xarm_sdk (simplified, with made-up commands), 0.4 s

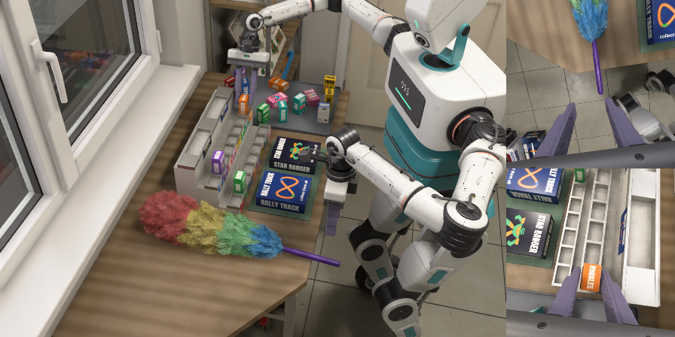R 495 -407 143, 18 37 -91, 90 -45 0, 35. L 397 222 197, 0 0 -100, -45 -89 0, 50. Base. Camera 784 1121 1255, -15 -72 -67, -98 21 -1
right.set_servo_cartesian([495.3, -406.7, 143.2, 180.0, -24.2, 63.6])
right.set_gripper_position(234)
left.set_servo_cartesian([396.7, 222.4, 197.4, 179.9, -0.2, -26.7])
left.set_gripper_position(335)
base.move(0.0, 0.0, 0.0)

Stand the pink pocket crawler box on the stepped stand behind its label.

right.set_servo_cartesian([495.4, -406.6, 153.3, 180.0, -24.1, 63.6])
right.set_gripper_position(320)
left.set_servo_cartesian([396.9, 222.4, 197.4, 179.9, -0.2, -26.7])
base.move(-0.1, 0.0, 0.0)
